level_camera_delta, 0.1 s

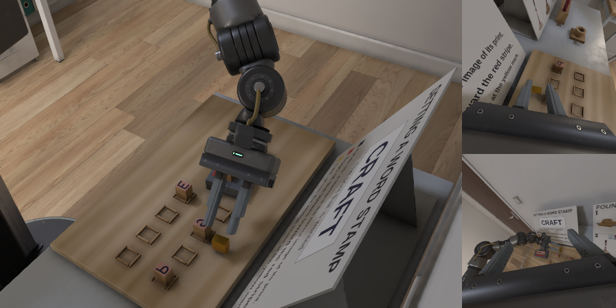R -263 202 387, 92 34 18, 6 34 -94, 110. L -32 601 465, -32 67 -67, -90 0 43, 28. Camera 680, -2 70 71, 100 3 0

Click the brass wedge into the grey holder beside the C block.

R500500500 L501507500500500500500
